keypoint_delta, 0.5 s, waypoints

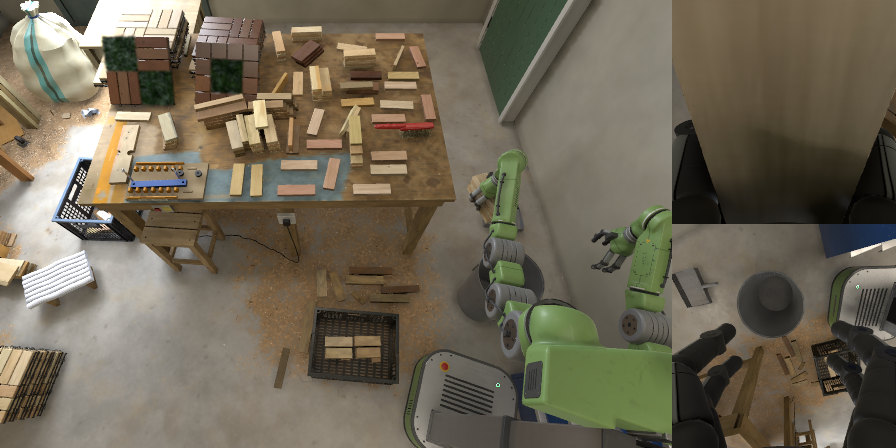R 944 1158 473, 0 100 0, -32 0 -95, 90, tips 18 -53 147, 18 53 147, -18 53 147, -18 -53 147. L 586 1191 700, 0 100 0, -96 0 -29, 43, tips 19 29 145, 18 -30 146, -18 -31 146, -18 29 146. Base. Camera 2091, 1 89 45, 100 -2 0

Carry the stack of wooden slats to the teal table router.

R500500501501501504498501495t500500500i500501500m500501500r500499500 L500499501514501504486501496t500472488i501537486m501538484r501464485 B495499504
